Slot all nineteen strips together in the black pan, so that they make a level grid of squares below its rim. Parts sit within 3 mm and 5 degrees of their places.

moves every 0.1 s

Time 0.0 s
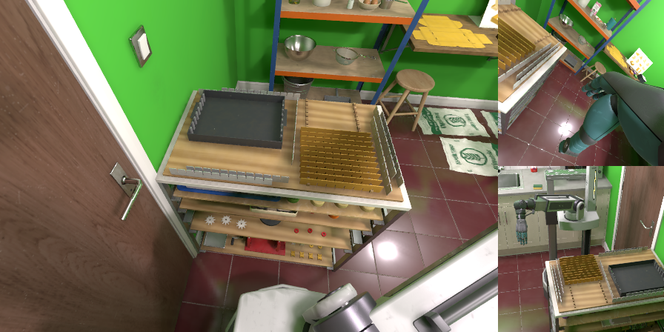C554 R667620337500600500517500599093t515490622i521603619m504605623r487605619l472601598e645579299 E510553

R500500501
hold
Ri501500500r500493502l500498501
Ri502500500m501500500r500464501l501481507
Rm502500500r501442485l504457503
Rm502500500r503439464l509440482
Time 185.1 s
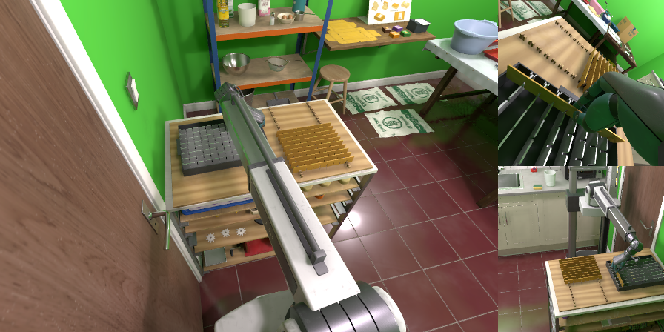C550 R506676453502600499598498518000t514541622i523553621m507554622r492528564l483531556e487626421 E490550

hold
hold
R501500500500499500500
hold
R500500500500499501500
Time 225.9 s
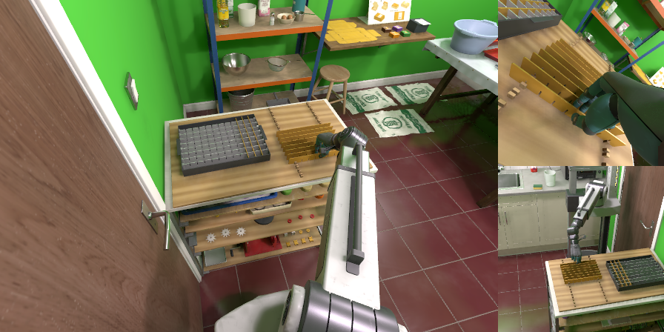C550 R575683425498600507476493597008t515536622i524559622m507559622r492531578l482532570e578632372 E490550

hold
Rt500502500i500498500m500499501
R500500501t500506500i500495499m500496501
Rm500495500
Rt500505500i500496499m500494500
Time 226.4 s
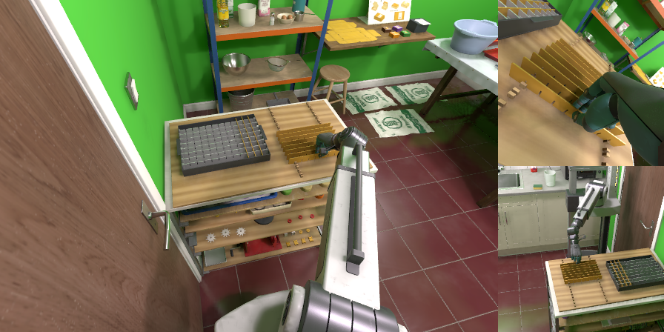C550 R575683425498600507476493597000t515540623i524555621m507555623r492531578l482532570e578632372 E490550

Rt500502499i500499500m500498499
Rt501505497i500499499m499498498r500499497l501500498
Rt501506497r500499496l501499497
Rt501507498i499497499m499496499r500499496l501499496
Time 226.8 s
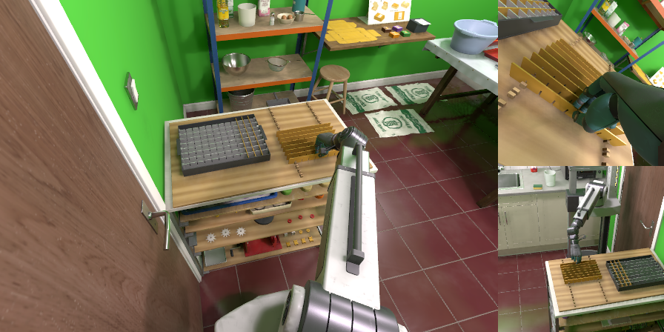C550 R575683425498600507476493597000t515541622i524555621m506555623r492531576l483531568e578632372 E490550

Rr500499496l501499497
R500499501t501507497i499496499m500495498r500499496l501500498
R500496501t501513495i499494498m500493497r500499496l501500497
R500491501t502517493i499492498m500491496r500499496l501500497
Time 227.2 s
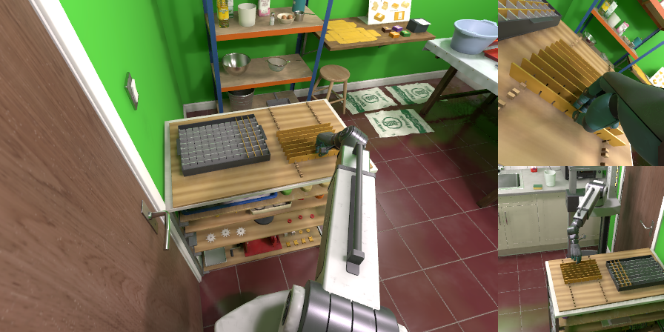C550 R575682425498600507476493597000t515541622i524554621m506554623r492530572l483531564e578632372 E490550

R500483500r500499496l501500496
R500477500r500499496l501500496
R500475501r500499496
R500478501i498494498r500499496l500500497
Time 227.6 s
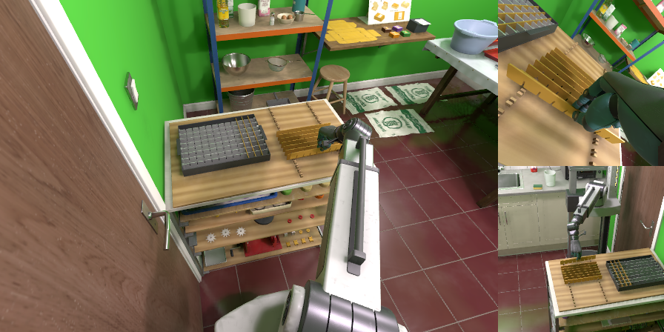C550 R575673425498600507476493597000t515541622i524553621m507554623r492528568l483531559e578625372 E490550

R500487501
R500496501r499500497l500500498
hold
hold
R496490501500501500500r500501498
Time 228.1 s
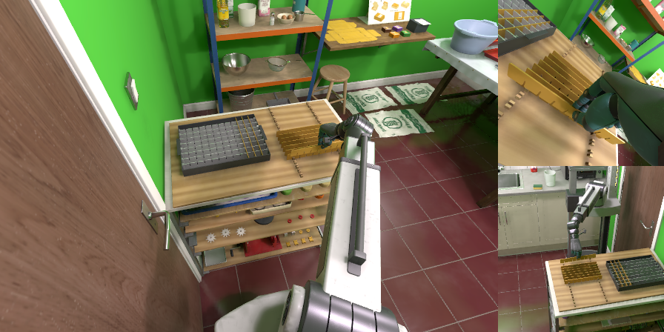C550 R575671425498600507476493597000t515541622i524554621m507554623r492528565l483531557e578622372 E490550

R491481503500504500500
R480483506500510499500
R469492509500515499500
R463497510500518499500
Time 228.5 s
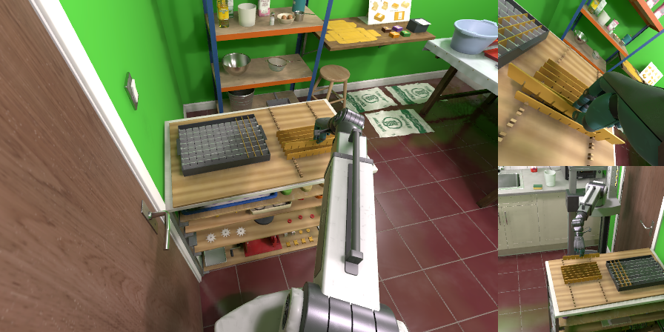C550 R567665427500600506488494599000t515541622i524554621m507554623r492529564l483531557e568617372 E490550

R461499511500519499500
R461500511500520499500
R461500511500520500500
R461500511500520500500m498491495
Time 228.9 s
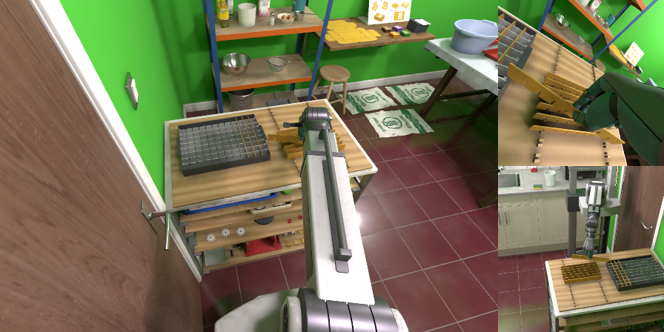C550 R551665431503600506516494598000t515541622i524554621m507554623r492529564l483531557e547617375 E490550

R461500511499520499500
R462500511499519499500
R462500511500519500500
R462501511500520500500
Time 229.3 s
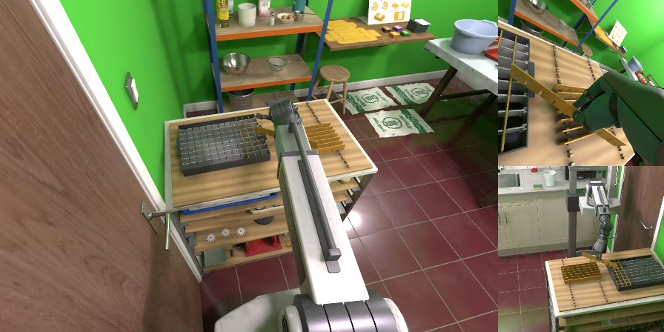C550 R535665435505600504543494590000t515541622i524554621m506554623r492529564l483531557e527617381 E490550

R462501511499520500500
R462500511499519500500
R462500511499519500500
R462500511499520500500
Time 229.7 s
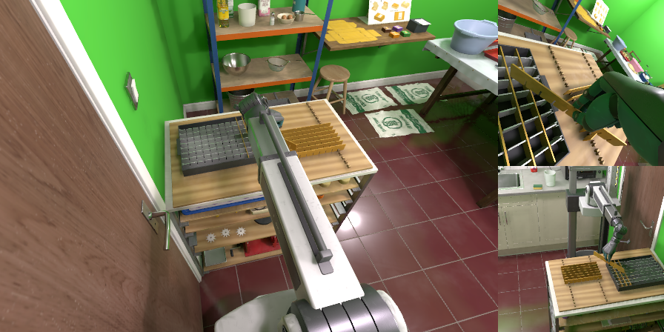C550 R519665439506600501567495574000t515541622i524554621m506554623r492529564l483531557e506617391 E490550

R462500511499520500500
R463500511499519500500
R463500511499519500500
R462500511498519500500
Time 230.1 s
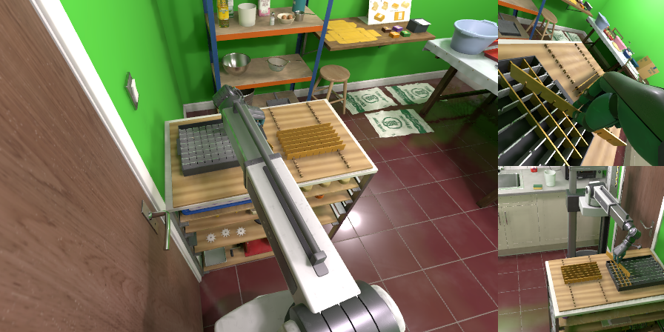C550 R503665443507600499585495552000t515541622i524554621m506554623r492529564l483531557e487617402 E490550

R463500511498519500500
R465501511499518500500
R468502510499517501500
R478507507499512501500
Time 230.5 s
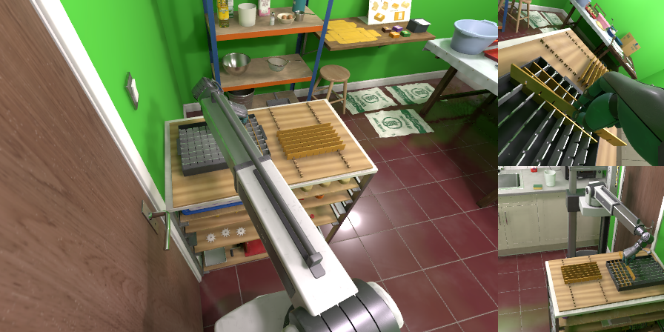C550 R488665447506600495596496528000t515541622i524554621m506554623r492529564l483531557e470617415 E490550

R489512504500506500500
R497510501500502500500
hold
hold
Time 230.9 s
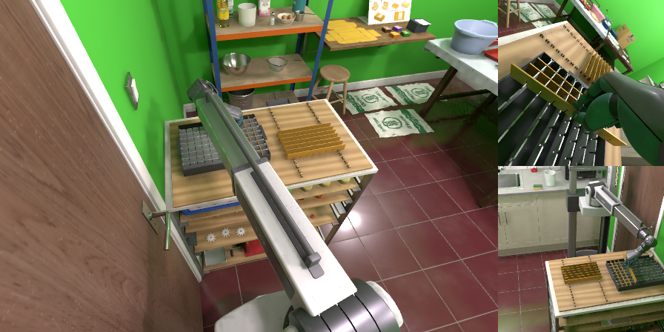C550 R484669447506600495597496522000t515541622i524554621m506554623r492529564l483531557e466620417 E490550

hold
R501499501
hold
R502499501
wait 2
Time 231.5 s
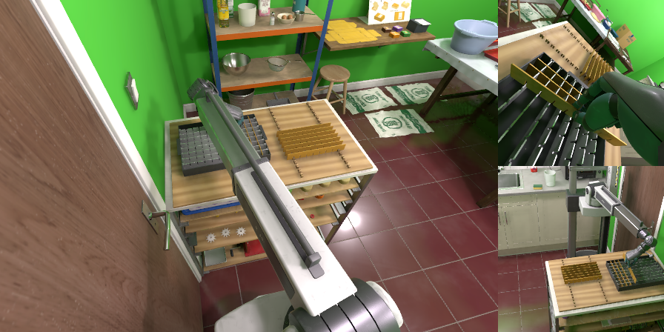C550 R484669447505600495597496523000t515541622i524554621m506554623r492529564l483531557e467620417 E490550

R501499500
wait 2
R501501500500500501500
R502502500501499503500
R502502500501498503500
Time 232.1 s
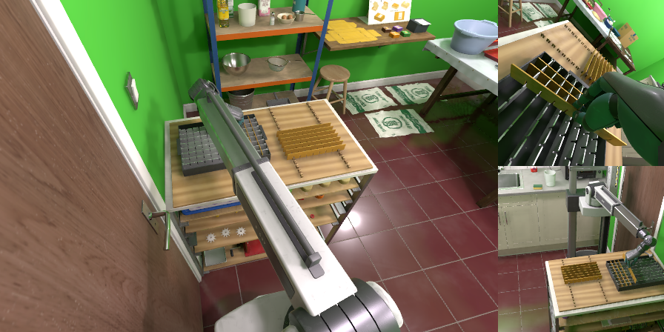C550 R485669447503600496597498523000t515541622i524554621m506554623r492529564l483531557e467620417 E490550

R502502500501498503500
R501504500
R501505500
R500505500
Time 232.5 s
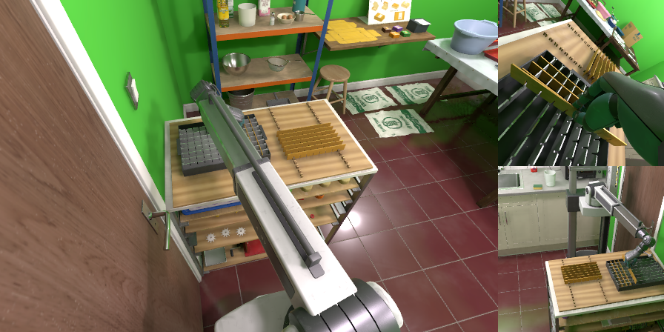C550 R485671447501600496597500525000t515541622i524554621m506554623r492529564l483531557e469621416 E490550

R501505500
R501505501t502517492m500492496
R501504502
R500503502
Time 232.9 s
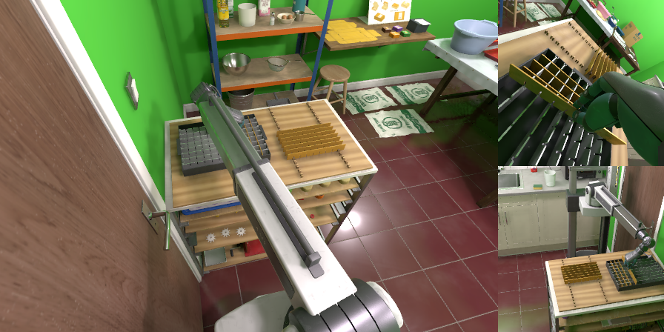C550 R484673448501600496597500525000t515541622i524554621m507554623r492529564l483531557e469622416 E490550

R500502501
R501502501501500500500
R501503501502500500500
R501503500502500501500
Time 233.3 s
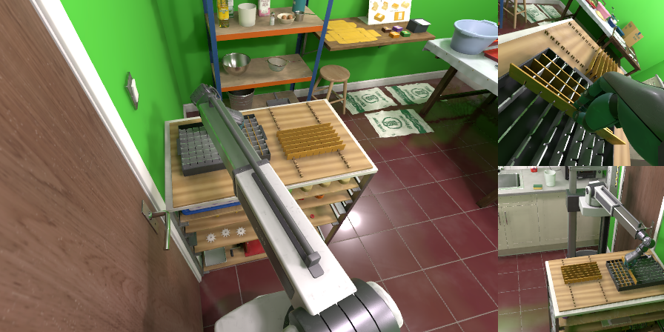C550 R484674448501600498597499525000t514541622i524554621m507554623r492529564l483531557e469624416 E490550

R501504500502500501500
R501505500502500501500
R501505499502500501500
R501503500502500500500
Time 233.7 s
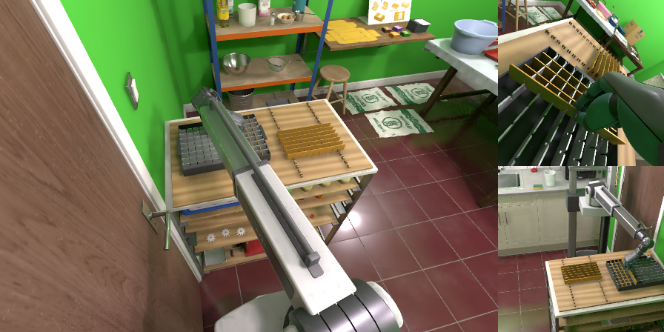C550 R484676447500600501597500525000t515541622i524554621m507554623r492529564l483531557e469625414 E490550

hold
hold
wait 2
R502500500500501500500
hold
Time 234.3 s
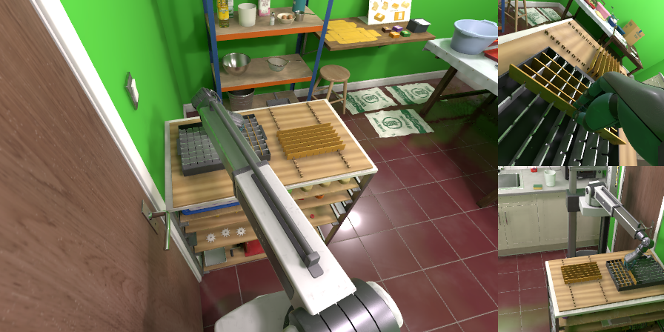C550 R485676447500600501597499524000t515541622i524554621m507554623r492529564l483531557e469626413 E490550

R501501500499501500500
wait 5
R501500500
hold
hold
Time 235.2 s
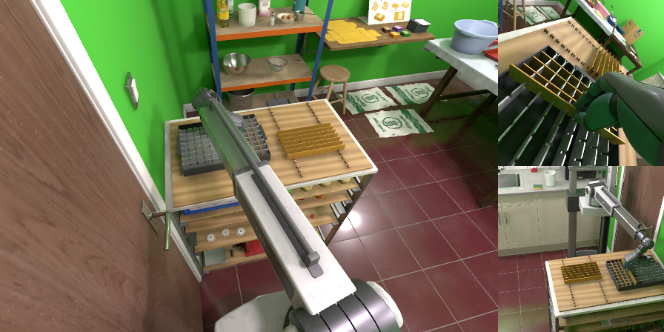C550 R485677447501600501597499523000t515541622i524554621m507554623r492529564l483531557e469626414 E490550

R501502500
R501505500
R501507501
R501507501501501500500t502513494i499496498m499494497
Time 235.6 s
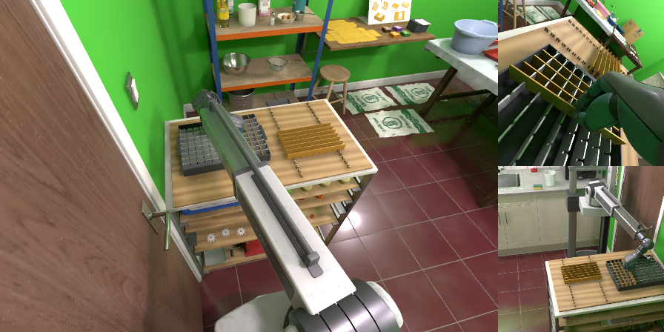C550 R485678447501600501597499523000t515541622i524554621m507554623r492529564l483531557e469628414 E490550

Rt501505498i500499499m500498499
R501501500t500499500i500501500m500501500r500500499
Rr499500500
Ri500501500m500501500r499500500
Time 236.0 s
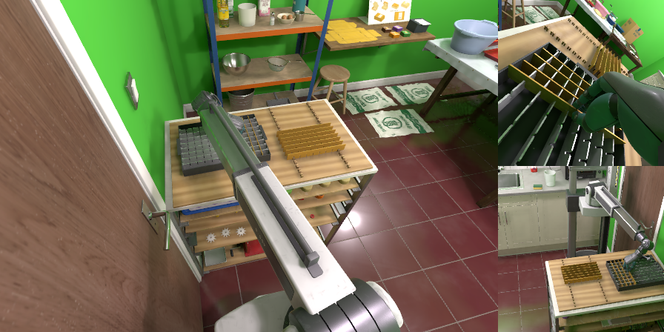C550 R485680447501600502597499522001t515539622i524555621m507555623r492529564l483531557e469629414 E490550

Rt500499500m500501500r500500499
Rt500497500i500503501m500503500r501500500
Rt500496500i500503501m500504500
Rt500498500
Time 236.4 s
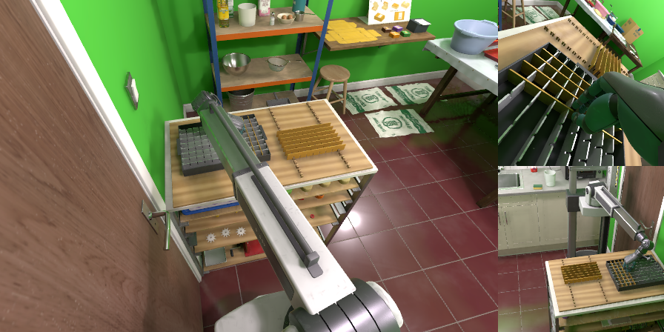C550 R485680447501600502597499522006t515537622i524557622m507558623r493529565l483531557e469629414 E490550

Rr499500500
hold
hold
R502489500t500499500i500501500
R504478500500498500500
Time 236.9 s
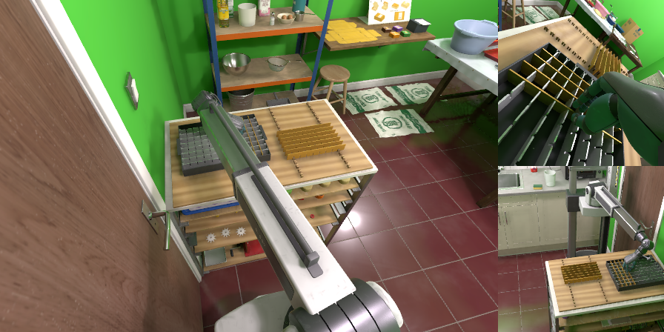C550 R485678447501600502597499522008t515536622i524558622m507560623r492529565l483531557e469627414 E490550

R513474498500493500500r500500503l500500504
R523477496500488500500r500499505l500500508
R532486494500484500500t500501500r500502509l500500506
R535495493500482499500m499499500l500502509
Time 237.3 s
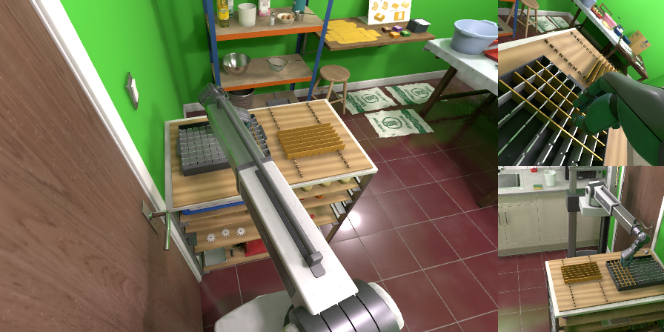C550 R493669446501600502593499537009t515535622i524559622m507560623r492528571l482530563e478620408 E490550

R537499493500482499500r499501504
R537500494500482499500r499501503l500501503
R537500494500482499500r499501503l500501502
R537500493501481500500r500501502l500501502
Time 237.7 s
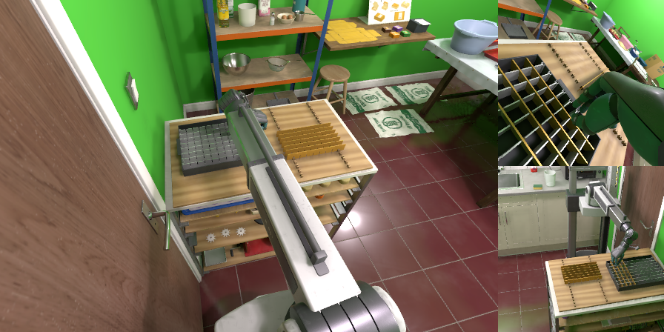C550 R508669443502600502580498560008t515536622i524559622m506559623r491531576l482532568e495620399 E490550

R537500493501481500500
R536500493501482499500
R536500493501482499500l500500501
R536500493500482499500
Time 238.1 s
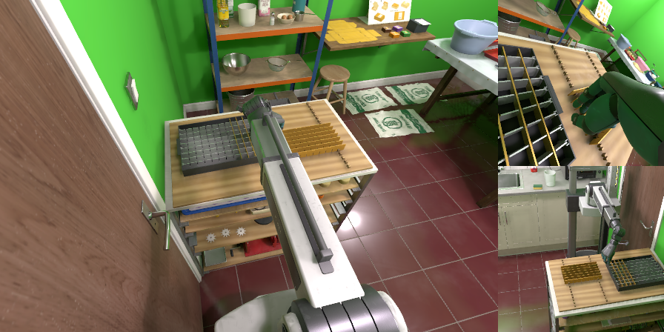C550 R523669440502600503561496580008t515536622i524559622m506559623r491531578l482533569e514620390 E490550

R537500493500481500500
R537500494501481500500
R537500493501482500500l501500501
R536500493501482499500
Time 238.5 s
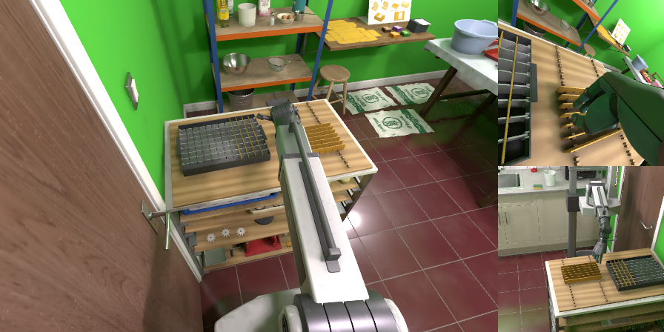C550 R538669437501600504537496593008t515536622i524559622m506559623r491531578l482532570e533620383 E490550

R537501493501481499500
R537501494501481500500
R537500494500481500500
R536500493500482500500
